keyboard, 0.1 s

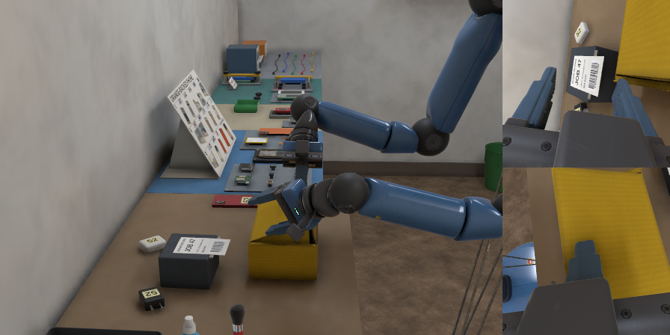R 103 563 1376, -10 71 -70, -99 -1 13, 0. L 16 554 1231, -71 44 55, 47 88 -9, 66. Base. Camera 715, -1 34 94, 100 2 0

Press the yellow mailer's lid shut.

R> d5 f10 s1 L> a17 f17 s2
